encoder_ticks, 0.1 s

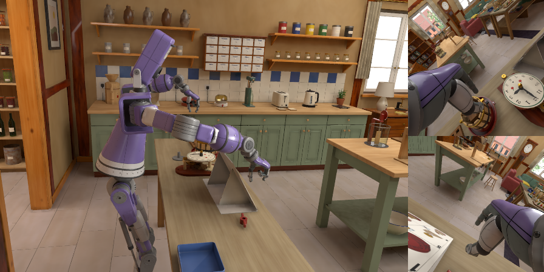R joints 104 64 -112 85 87 -34 23, 546 -343 199, 0 15 -99, 100 7 1, 32, tips 15 14 124, 15 80 126, 6 43 74, -10 40 66. L joints 108 98 -80 116 95 -69 4, 369 399 372, 0 0 -100, -96 26 0, 13, tips 15 -27 124, 15 -67 126, 6 -43 74, -10 -40 66. Torso joints 526. Base. Camera -12 -1601 779, 22 94 -27, 98 -21 5
3233,2779,776,3019,3040,1666,2309,32,15,14,124,15,80,126,6,43,74,-10,40,66,3274,3160,1143,3369,3123,1262,2096,13,15,-27,124,15,-67,126,6,-43,74,-10,-40,66,526,0,0,2048

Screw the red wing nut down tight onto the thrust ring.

3176,2813,778,3000,3080,1710,2145,33,15,15,124,15,80,126,6,43,74,-10,40,66,3274,3160,1143,3369,3123,1261,2096,13,15,-26,124,15,-66,125,6,-44,74,-10,-40,66,526,0,0,2048
